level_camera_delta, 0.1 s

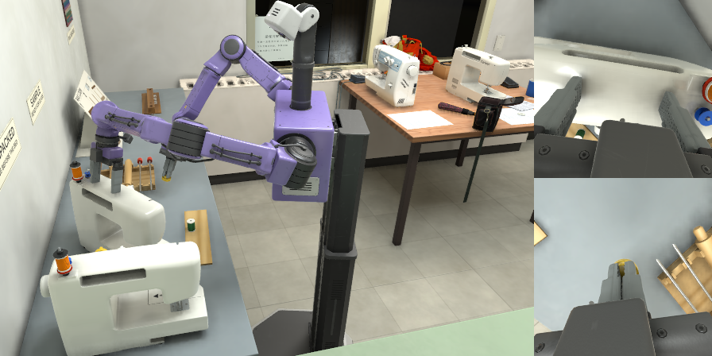R -376 852 1526, -33 92 -22, -93 -27 26, 6. L -482 696 1179, -13 97 -20, -79 2 61, 93. Base. Camera 973, 1 49 87, 100 -2 0

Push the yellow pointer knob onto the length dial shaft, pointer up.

R494489485504477511494 L498524499503499503501 B500500500
